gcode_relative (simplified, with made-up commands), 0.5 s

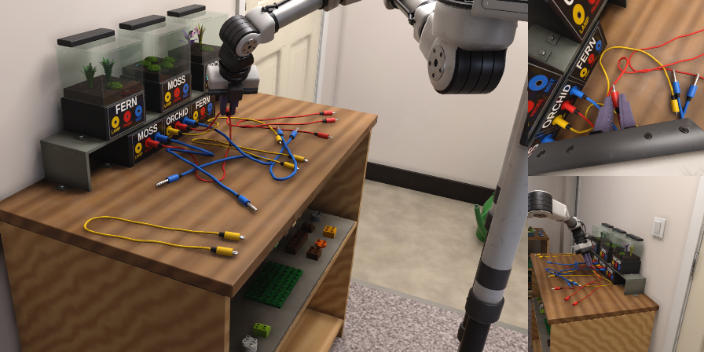R 747 -86 79, 31 -38 -87, -78 -63 0, 12. Camera 166 1032 525, 35 -83 -44, -91 -42 5

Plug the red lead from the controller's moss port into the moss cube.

G91 G1 X1.1 Y35.6 Z38.8 A-0.3 B0.0 C35.1 S0.4
